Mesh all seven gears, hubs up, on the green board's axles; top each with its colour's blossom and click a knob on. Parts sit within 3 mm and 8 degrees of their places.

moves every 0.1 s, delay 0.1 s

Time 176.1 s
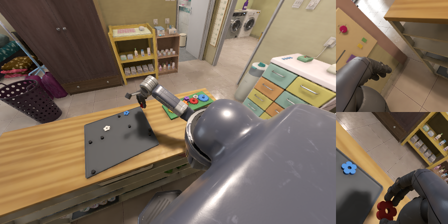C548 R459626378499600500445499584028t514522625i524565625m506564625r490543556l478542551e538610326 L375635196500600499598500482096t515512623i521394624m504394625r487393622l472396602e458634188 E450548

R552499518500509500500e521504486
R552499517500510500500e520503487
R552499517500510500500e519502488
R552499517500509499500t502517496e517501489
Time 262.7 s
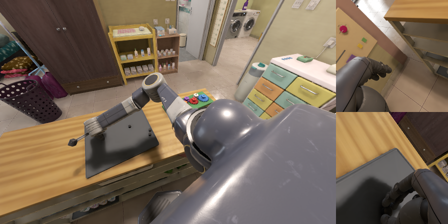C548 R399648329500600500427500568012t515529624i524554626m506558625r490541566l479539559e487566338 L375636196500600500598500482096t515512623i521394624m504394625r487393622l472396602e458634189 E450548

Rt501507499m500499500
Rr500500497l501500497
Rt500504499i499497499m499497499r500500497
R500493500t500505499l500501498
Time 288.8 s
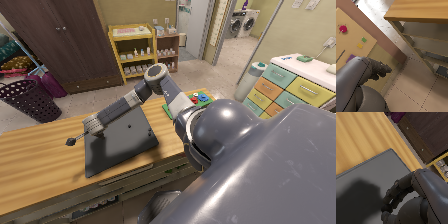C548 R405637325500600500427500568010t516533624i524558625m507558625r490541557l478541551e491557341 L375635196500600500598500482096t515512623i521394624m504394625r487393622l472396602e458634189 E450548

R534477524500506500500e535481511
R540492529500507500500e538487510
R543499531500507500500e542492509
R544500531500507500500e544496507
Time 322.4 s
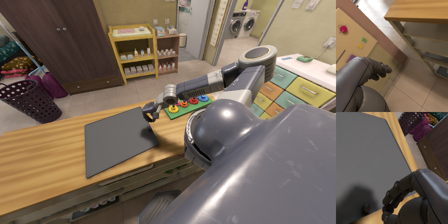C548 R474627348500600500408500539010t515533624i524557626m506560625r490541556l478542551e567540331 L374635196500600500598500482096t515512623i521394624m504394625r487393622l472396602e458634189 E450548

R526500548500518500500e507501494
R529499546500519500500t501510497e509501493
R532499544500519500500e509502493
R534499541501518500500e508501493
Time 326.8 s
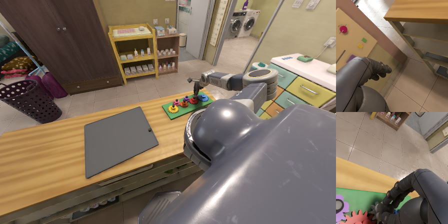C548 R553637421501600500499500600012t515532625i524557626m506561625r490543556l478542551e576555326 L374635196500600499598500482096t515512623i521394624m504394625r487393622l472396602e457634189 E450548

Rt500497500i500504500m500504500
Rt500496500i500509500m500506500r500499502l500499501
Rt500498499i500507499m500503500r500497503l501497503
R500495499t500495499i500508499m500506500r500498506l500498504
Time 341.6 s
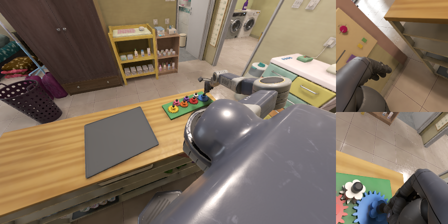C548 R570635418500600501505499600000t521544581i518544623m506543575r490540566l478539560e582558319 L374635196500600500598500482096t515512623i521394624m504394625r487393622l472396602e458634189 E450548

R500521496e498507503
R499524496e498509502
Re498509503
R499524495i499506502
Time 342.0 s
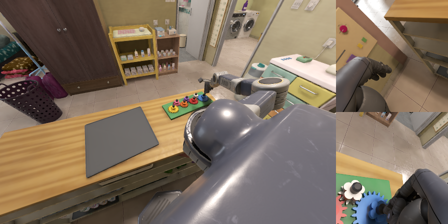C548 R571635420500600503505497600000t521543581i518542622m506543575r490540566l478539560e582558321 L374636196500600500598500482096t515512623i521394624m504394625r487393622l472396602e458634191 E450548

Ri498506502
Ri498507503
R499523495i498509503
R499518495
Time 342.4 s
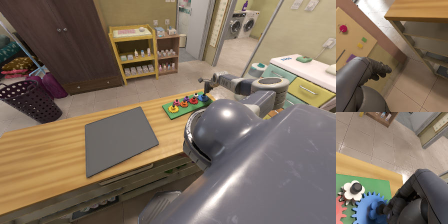C548 R571635420500600503505497600000t521543581i518542622m506543575r490540566l478539560e582558321 L374636196500600500598500482096t515512623i521394624m504394625r487393622l472396602e458634191 E450548

R498510494496499500500i497513504
R492498496497497500500i497513504
R484488500498496500500
R470486504500497500500e492486510
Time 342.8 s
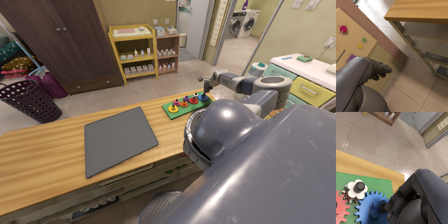C548 R568634418500600500503500600000t521544581i516553626m506543575r490540566l478539560e582557319 L374635196500600499598500482096t515512623i521394624m504394625r487393622l472396602e457634189 E450548

R462492505500497500500i500497499e487487515
R470501503i501495499e489495512
R485505501i501495499
R496504500i501495499
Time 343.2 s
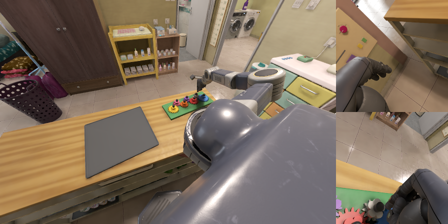C548 R556632420500600500499500600000t521544581i517552626m506543575r490540566l478539560e578553323 L374635196500600499598500482096t515512623i521394624m504394625r487393622l472396602e458634189 E450548

R500501499
hold
hold
R500502499
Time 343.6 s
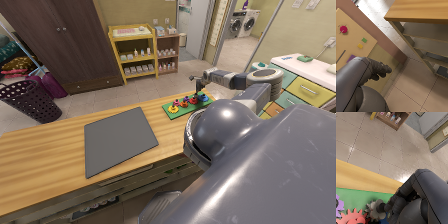C548 R555633420500600500499500600000t521544581i517548625m506543575r490540566l478539560e577554324 L374635196500600499598500482096t515512623i521394624m504394625r487393622l472396602e458634189 E450548

R501505499
R501508499
R500510498
R500514497
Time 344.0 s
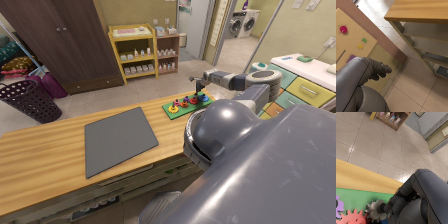C548 R555635421500600500499500600000t521544581i518546624m506543575r490540566l478539560e577555324 L374636196500600499598500482096t515512623i521394624m504394625r487393622l472396602e458634189 E450548

R500518496
R500521496
R500524495
R500525494i499505502
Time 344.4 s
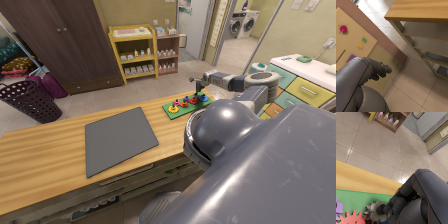C548 R555635422499600503500497600000t521544581i518543623m506543575r490540566l478539560e577557326 L374636196500600500598500482096t515512623i521394624m504394625r487393622l472396602e458634191 E450548

R500525494497499499500
Ri498507503
Ri498508503
R500523493i498509503
R500519493i498511504
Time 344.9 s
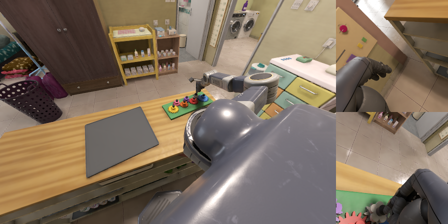C548 R556635423499600504499496600000t521544581i518543622m506543575r490540566l478539560e578557326 L374636196500600500598500482096t515512623i521394624m504394625r487393622l472396602e458634191 E450548

R500512493i498512504
R498499490i498511503e502488497
R495488486
R490486477499499500500
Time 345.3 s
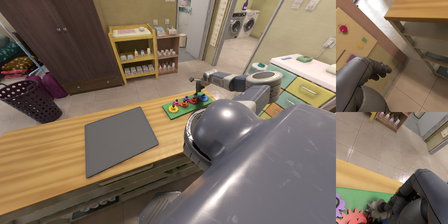C548 R555634419500600501499499600000t521544581i517551626m506543575r490540566l478539560e578554324 L374636196500600500598500482096t515512623i521394624m504394625r487393622l472396602e458634190 E450548

R486491468i500498500
R489500473i500497499e504486492
R494505486e500493498
R498506495
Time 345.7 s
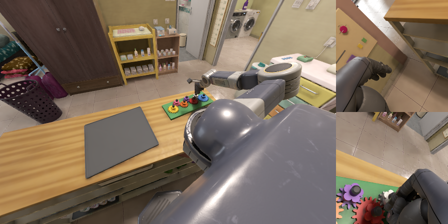C548 R550631409500600500498500600000t521544581i517550625m506543575r490540566l478539560e581546319 L374635196500600499598500482096t515512623i521394624m504394625r487393622l472396602e457634189 E450548

Ri500499500
hold
hold
R500501499
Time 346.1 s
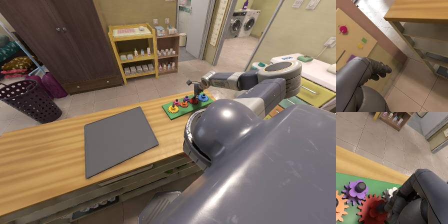C548 R549633408500600500498500600000t521544581i517548625m506543575r490540566l478539560e581545318 L374635196500600499598500482096t515512623i521394624m504394625r487393622l472396602e457634188 E450548

R501504499
R501508499
R500509499
R500512497
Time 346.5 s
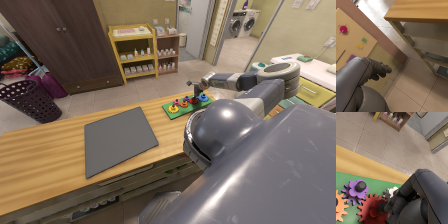C548 R550634408500600500498500600000t521544581i517546624m506543575r490540566l478539560e581547319 L374635196500600499598500482096t515512623i521394624m504394625r487393622l472396602e458634189 E450548

R500516496i499503501
R500520496i499504501
R500522496i499505502
R500522495i499504502
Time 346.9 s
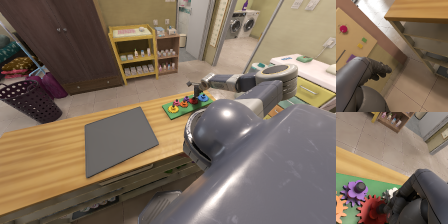C548 R550635410500600503498497600000t521544581i518544623m506543575r490540566l478539560e581548320 L374636196500600500598500482096t515512623i521394624m504394625r487393622l472396602e458634190 E450548

hold
Ri499506502
Ri499509503
R499521493
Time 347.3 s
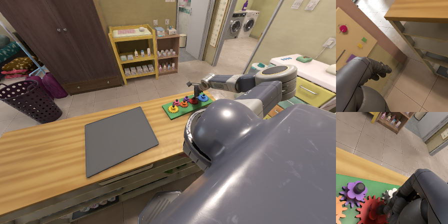C548 R550635410499600503498497600000t521544581i518543623m506543575r490540566l478539560e581549321 L374636196500600500598500482096t515512623i521394624m504394625r487393622l472396602e458634190 E450548

R499516494497499499500i498511504
R498509495497498499500
R493498497497498499500e497493502
R485488500498497500500i499508502e494487504
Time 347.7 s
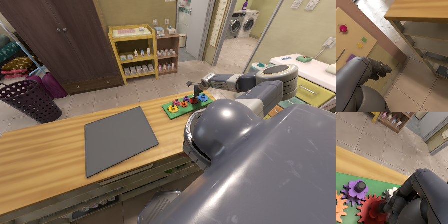C548 R550635409500600502497498600000t521544581i517547624m506543575r490540566l478539560e581548320 L374636196500600500598500482096t515512623i521394624m504394625r487393622l472396602e458634190 E450548

R472487505500496500500i499503501
R465492505500497500500i500497499
R472501503500498500500
R486505501i501497499
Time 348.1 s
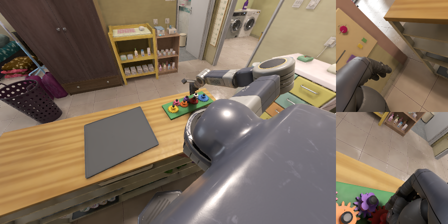C548 R539631410500600500493500600000t521544581i517551626m506543575r490540566l478539560e577544323 L374635196500600499598500482096t515512623i521394624m504394625r487393622l472396602e457634188 E450548

R496505500
Ri500499500
hold
hold
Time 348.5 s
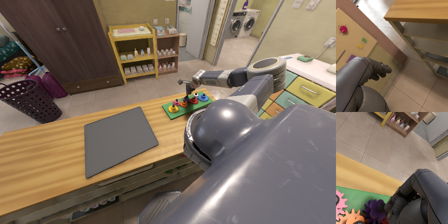C548 R535633410500600500492500600000t521544581i517549625m506543575r490540566l478539560e575546325 L374635196500600499598500482096t515512623i521394624m504394625r487393622l472396602e457634188 E450548

R500501499
R501505499
R501508499
R501509498
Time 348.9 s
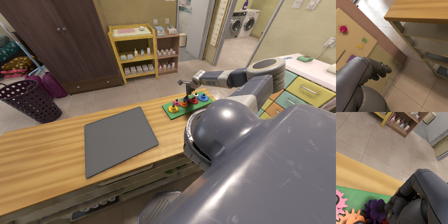C548 R535634411500600500492500600000t521544581i517548625m506543575r490540566l478539560e575547325 L374635196500600499598500482096t515512623i521394624m504394625r487393622l472396602e457634189 E450548

R501513497
R501516497e497505504
R501519496i499505502
R501521495
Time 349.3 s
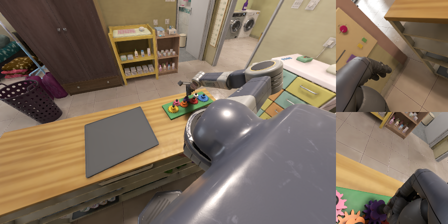C548 R535635412499600502492498600000t521544581i518544623m506543575r490540566l478539560e575548327 L374636196500600500598500482096t515512623i521394624m504394625r487393622l472396602e458634190 E450548

R501522495
Ri499506502
hold
hold
R501516495i499507503
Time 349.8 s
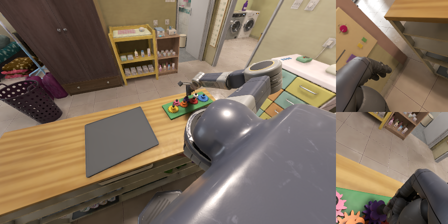C548 R536635413499600503492497600000t521543581i518543623m506543575r490540566l478539560e575548328 L374636196500600500598500482096t515512623i521394624m504394625r487393622l472396602e458634191 E450548

R500509494i499508503
R498498491497499499500i499509503
R495487485498498499500i498509503
R489486476e504480490
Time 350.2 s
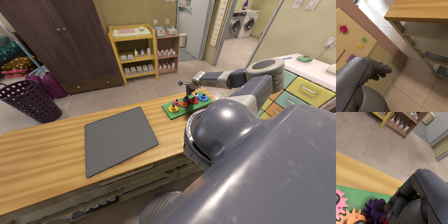C548 R535634410500600500491500600000t521544581i517550625m506543575r490540566l478539560e575546325 L374635196500600500598500482096t515512623i521394624m504394625r487393622l472396602e458634189 E450548

R486492468500499500500i500498499e503482491
R489501474i501496499
R494506487i501496499
R498506495
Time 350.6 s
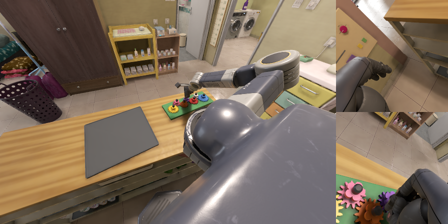C548 R530631400500600500490500599000t521544581i517548625m506543575r490540566l478539560e577540321 L374635196500600500598500482096t515512623i521394624m504394625r487393622l472396602e457634189 E450548

hold
hold
hold
R501501499
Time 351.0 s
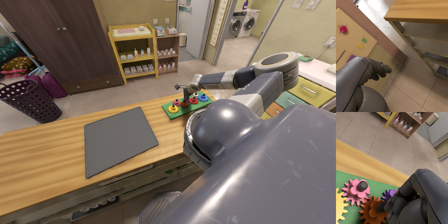C548 R530633398500600500490500599000t521544581i518548625m506543575r490540566l478539560e577541321 L374635196500600499598500482096t515512623i521394624m504394625r487393622l472396602e457634188 E450548

R502505499
R501508499
R501508499
R501511497
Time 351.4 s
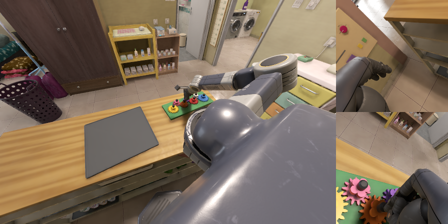C548 R530634399500600500490500599000t521544581i518546624m506543575r490540566l478539560e578543322 L374635196500600499598500482096t515512623i521394624m504394625r487393622l472396602e457634189 E450548

R501515497i499503501
R501517497
R501520496
Ri499506502e498507504
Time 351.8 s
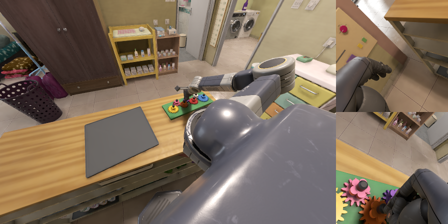C548 R530635400499600502490498599000t521544581i518543623m506543575r490540566l478539560e578544323 L374636196500600500598500482096t515512623i521394624m504394625r487393622l472396602e458634190 E450548

Ri498507503
hold
Ri498510503
R501519495i498509503
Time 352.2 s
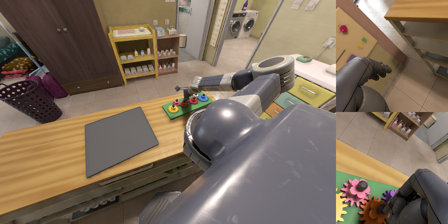C548 R530635401499600502490498599000t521543581i518542622m506543575r490540566l478539560e577544323 L374636196500600500598500482096t515512623i521394624m504394625r487393622l472396602e458634190 E450548

R501514495
R500507495498499499500i498510504
R493496497498497499500
R485487500499497499500
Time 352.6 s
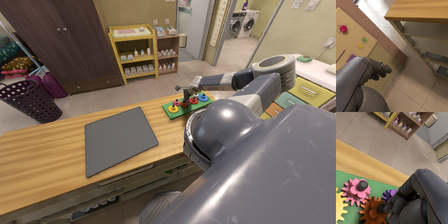C548 R530635399500600501489499599000t521544581i518545623m506543575r490540566l478539560e577543323 L374635196500600500598500482096t515512623i521394624m504394625r487393622l472396602e458634189 E450548

R472487505500496500500i499505501
R465493505500497500500i500498499e482499518
R473501503500498500500i501496499e484502516
R487506502
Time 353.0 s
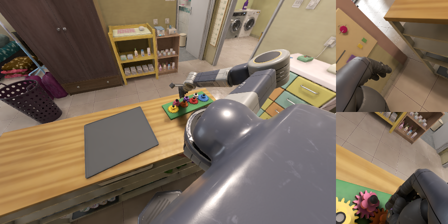C548 R519631400500600500484500599000t521544581i516552626m506543575r490540566l478539560e572541326 L374635196500600499598500482096t515512623i521394624m504394625r487393622l472396602e457634188 E450548

R496505500i501496499
Ri500498499
hold
hold
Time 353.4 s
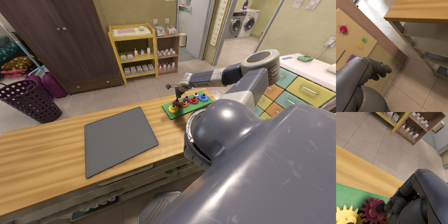C548 R516633401500600500483500599000t521544581i518547624m506543575r490540566l478539560e570542328 L374635196500600499598500482096t515512623i521394624m504394625r487393622l472396602e457634188 E450548

R500502499
R500505499
R500507499
R501508499i499503501
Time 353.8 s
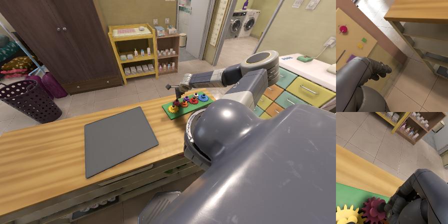C548 R516634401500600500483500599000t521544581i517547624m506543575r490540566l478539560e571543329 L374635196500600499598500482096t515512623i521394624m504394625r487393622l472396602e458634189 E450548

R501512498
R501515497i499504502
R501518497
R501520496
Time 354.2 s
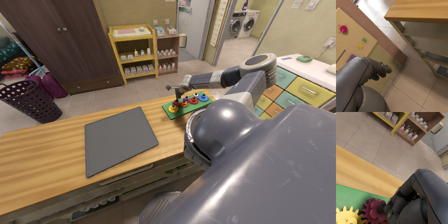C548 R516635403499600502483498599000t521544581i518544623m506543575r490540566l478539560e571545330 L374635196500600500598500482096t515512623i521394624m504394625r487393622l472396602e458634190 E450548

R501520495
Ri498509503
Ri498510503
Ri498511504
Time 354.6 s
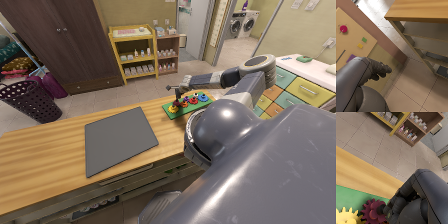C548 R516635403499600502483497599000t521544581i518542622m506543575r490540566l478539560e571546331 L374636196500600500598500482096t515512623i521394624m504394625r487393622l472396602e458634190 E450548

R501519494i498512504
R501513494
R501505495i498513504e499496500
R501488496i498512503e499485497
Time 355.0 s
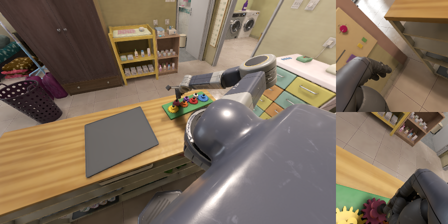C548 R516635403499600502483498599000t521543581i518544623m506543575r490540566l478539560e571545330 L374635196500600500598500482096t515512623i521394624m504394625r487393622l472396602e458634190 E450548

R501471492e506482489
R502463477i500502501e519489478
R503465461i500498499e527499471
R503470456i500497499e528504469
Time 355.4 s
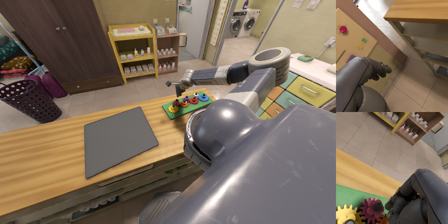C548 R516625396500600500483500599000t521544581i517551626m506543575r490540566l478539560e575539323 L374635195500600499598500482096t515512623i521394624m504394625r487393622l472396602e458634188 E450548

R502477460i500497499e522505473
R501484471i500498499e515505480
R501491482i500499500e508502488
R500496490e504500494
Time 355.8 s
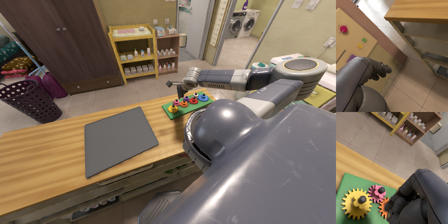C548 R517615381500600501483499599000t521544581i517548624m506543575r490540566l478539560e584541312 L374635196500600499598500482096t515512623i521394624m504394625r487393622l472396602e457634189 E450548

R500498496i500499500
Ri500499500
hold
Ri500501500
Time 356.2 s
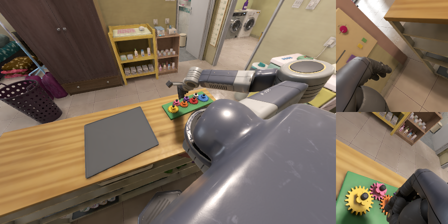C548 R517614378500600500483500599000t521544581i517547624m506543575r490540566l478539560e585541310 L374635196500600499598500482096t515512623i521394624m504394625r487393622l472396602e457634188 E450548

hold
Rt500501502i499505502
Rt499500515i498519505m500501511
Rt497484537i499538505m499512533
Rt495455541i503549501m499541547
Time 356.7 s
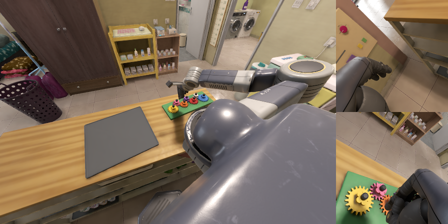C548 R517614378500600500483500599000t521544589i516556627m506543581r490540566l478539560e585541310 L374635196500600499598500482096t515512623i521394624m504394625r487393622l472396602e457634189 E450548

Rt495446526i506538498m500555538l501500500
Rt497460507i504524496m501546517
Rt499481498i505512497m501528502
Ri503507498
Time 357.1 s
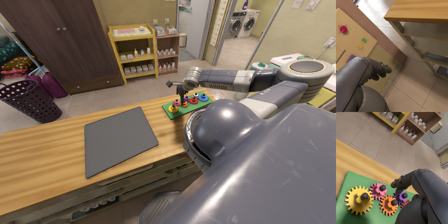C548 R517614378500600500483500599092t515492624i521601626m506597626r490540566l479539560e585541310 L374635196500600499598500482096t515512623i521394624m504394625r487393622l472396602e457634189 E450548

Rm501506500
hold
hold
hold
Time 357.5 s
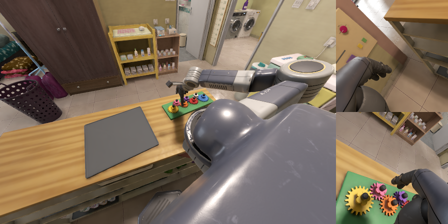C548 R517614378500600500483500599096t515488623i524606624m507606625r490540566l479539560e585541310 L374635196500600499598500482096t515512623i521394624m504394625r487393622l472396602e457634189 E450548

hold
hold
hold
hold
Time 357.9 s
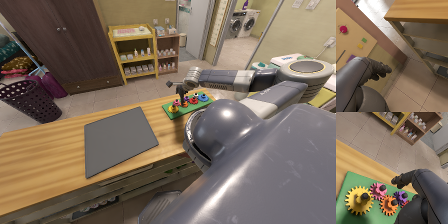C548 R517614378500600500483500599096t515488623i524606624m507606626r490540566l479539560e585541310 L374635196500600499598500482096t515512623i521394624m504394625r487393622l472396602e457634189 E450548

hold
hold
hold
hold
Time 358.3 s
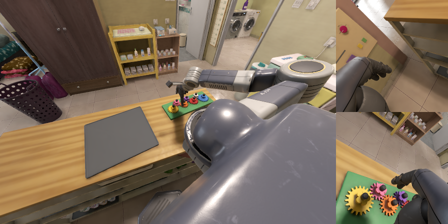C548 R517614378500600500483500599096t515488623i524606624m507606626r490540566l479539560e585541310 L374635196500600499598500482096t515512623i521394624m504394625r487393622l472396602e457634189 E450548

done
